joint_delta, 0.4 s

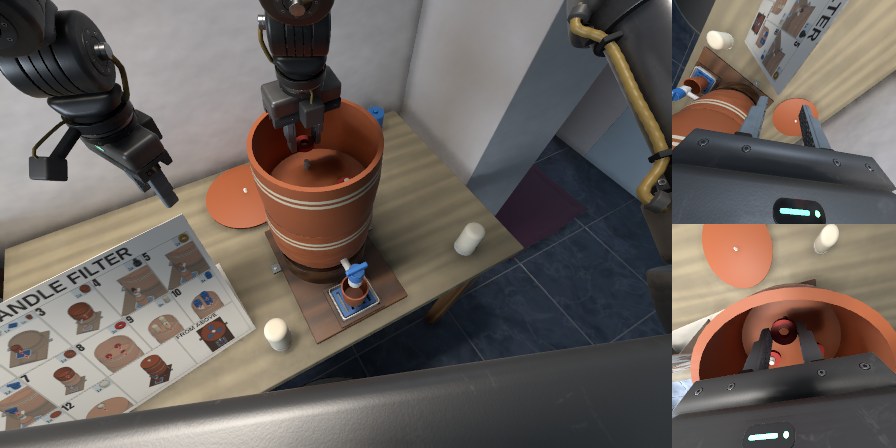R joints 113 0 -113 86 -66 18 -23, 559 -10 314, 12 4 -99, 35 -94 0, 35. L joints 123 30 -118 120 -67 19 -43, 460 221 332, 0 0 -100, 64 76 0, 45. Torso joints 735. Base. Head -7 57. Camera 119 -9 717, 54 -7 -84, -13 -99 0

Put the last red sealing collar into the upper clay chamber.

R489500497501504489505496 L500500500499500500500500 B500500500
